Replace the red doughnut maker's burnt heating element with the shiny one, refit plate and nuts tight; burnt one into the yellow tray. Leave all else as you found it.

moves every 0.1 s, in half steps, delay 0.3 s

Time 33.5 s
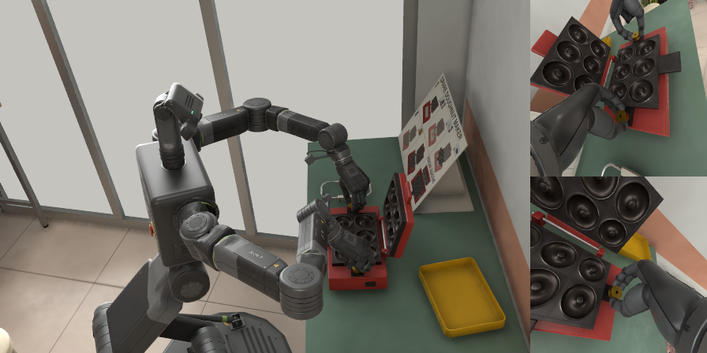C539 R523823541499600500599501485020t515530624i524565625m506564625r491541557l479541552e485761468 L527823604500600501441499581019t515470624i523436626m506435625r491459558l479460553e457778677

R496498502502408500500r500502499 L498500504500408500500t501480493m499512495r500499499
R496500502502412500500 L498500504500412500500
R498498502502416500500 L498500504500414500500
R498498504500416498500e506494504 L498500504500416500500e535498438
R498498504500416498500 L498500504500414500500
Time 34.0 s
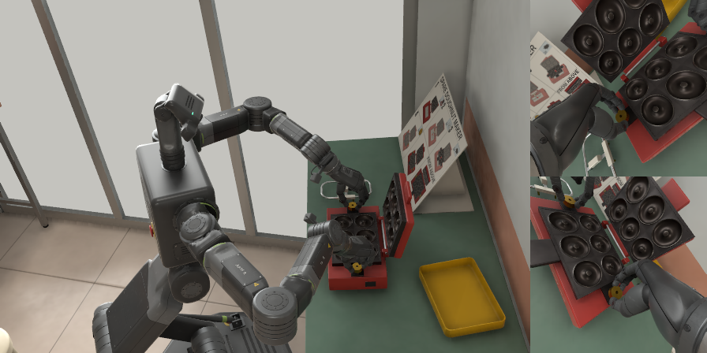C539 R523823540499600500577501564020t515530624i524564625m506564625r490543556l478542551e470764455 L527823604500600500401500510019t516470624i524436626m506436625r490458556l478459551e460778674

R498498504500414500500 L498500504500414500500
R496498504500414500500e537508526 L498500504500414502500e531502423
R496498504500416500500 L498500504500418502500e529480425
R496498504502424500500t501515496i499493498m500494498 L496500504502426502500t500484495i499508497m500507497e525460433
R496496504500446502500t500505499i500498500m500498500 L496498504502448500500t500494498i500502499m500502499e518462451
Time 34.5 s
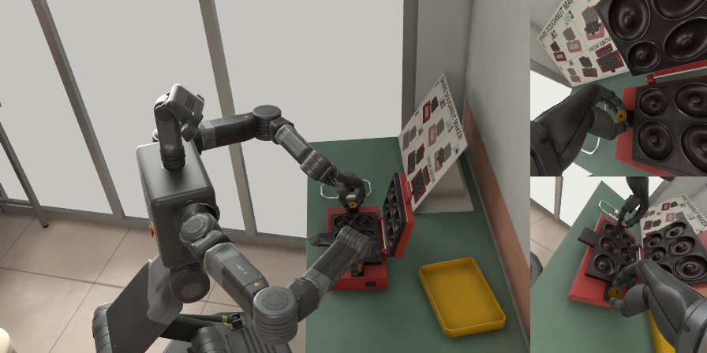C539 R523823540500600500525501597020t515530624i524564625m506564625r490543556l478542551e473763457 L527823604501600500414500449019t516471624i523436626m506436625r490458556l478458551e466779662

R494496504500478500500t499500500i500501500m500501500 L496498504500480500500t500499500i500499500m500499500e509468480
R494496504498522500500t499499500i500501500m500502500 L496496504500522500500t500501500i500498500m500498500e497470518
R494494502498558500500t499499500i500502500m500503500 L496494504500558502500i500497500m500497500
R496494500498580500500t500499499i500503500m500503500 L496494502500580502500t500500499i500497500m500497500
R496494500500586500500t501498499i500504500m500504500 L496494500498590502500t499503499i500494500m500495500r500501501l500501501
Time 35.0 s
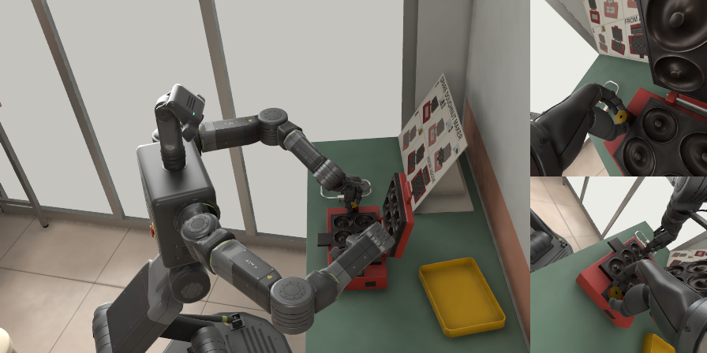C539 R524823541500600500475499597022t516527624i524565625m506564625r490543556l478542551e481764463 L527823604501600501449501414022t516473624i524436625m506436625r490458556l478458551e470772649

R496496500500588500500 L498494498498592500500r500503503l500501504
R498496502500586500500r500499501l500499501 L498496498498590500500t499502500r500501506l500501503
R498498502500584500500i500501500m500501500r500499502 L498496498500588500500r500501505l501501506
R498498502500584498500r500498506l501498505 L496498498500586500500
R498498500500586498500i500501500m500501500r500499504l501499504 L498496498498588500500r500500502l501501504e470500549
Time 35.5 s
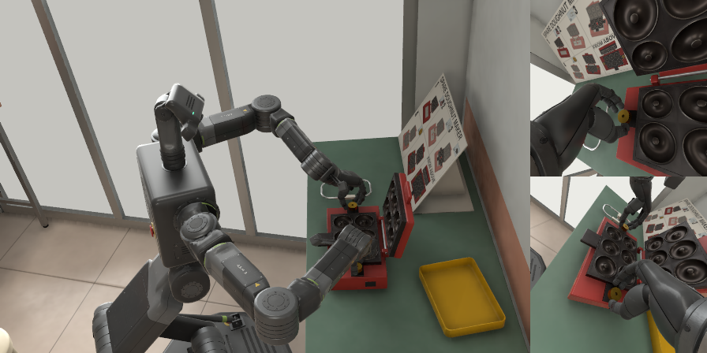C539 R523823541499600500541501591031t515524624i524569625m506569625r490543556l478542551e470764455 L527822605500600501407500464032t516477624i524429625m506430625r490460558l478460554e464769667

R498496500500592498500t500499500r500499507l501498504 L498496500498594500500r500500502
R500496502500594500500t500499501l501498503 L498494500498596500500r500500502l500500501
R500496502500594500500r500499503 L498496500498594500500r500500502
R498498502498592500500r500500502l500500502e571486559 L498496498498592500500
R498498500498590500500 L500496500496590498500
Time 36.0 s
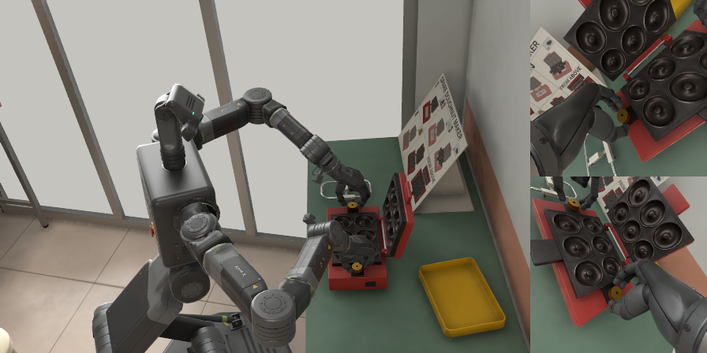C539 R523823541500600500591500541032t515523624i524570625m506571625r490541563l479539556e474765458 L527823605499600502407499535033t516478624i524429625m506430625r490460564l479461559e457770678

R498498502498592500500 L498494498496592498500
R498498502498594500500l500501501 L498496500498594500500e524550453
R498500502498592500500t500504500i500497500m500497500 L498496498500594500500t499497500i500503500m500503500
R498502500498586502500t500510500i500491500m500491500e551492574 L498502500500586500500t499491500i500509500m500508500
R496504500498570502500t500504499i500499500m500499500 L498504500500570498500t500499500i500501500m501500500
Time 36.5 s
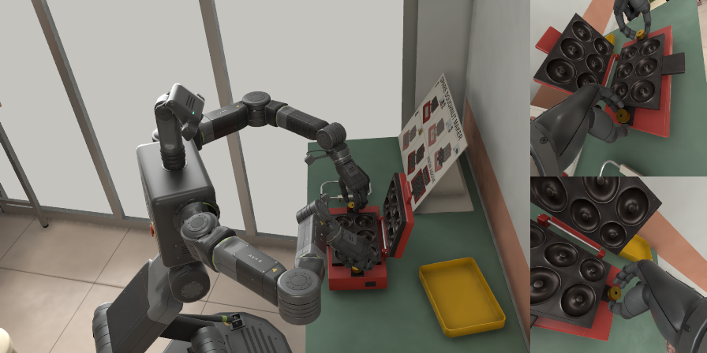C539 R523822541500600501594500467033t515523625i524571625m506571625r490540566l479538559e490763473 L527822605500600500457499590033t516478624i524429625m506430625r490460566l479461560e459777675

R496502500498544502500t501510498i499497499m500497499r500500498l500500498 L496504500500544498500t501493498i499502499m500502499r500500499l500500499
R496500502498512500500t502517495i499494498m500494497r500500497l501500497 L496500502500512500500t501487496i499505498m500505498r500500497l500500497
R496498500498472500500t502519494i499491498m500491497r500500497e489492484 L498498502500472500500t502480494i499510498m500510497l501500497
R498498500498438500500t503518494i499491498r500500497l501501497 L498498502500438500500t502483495r500500497
R498498500500416500500t502519494i499490497m500491497r500500497 L498498502500416498500t501489497i499505499m500507498r500500497l501499498
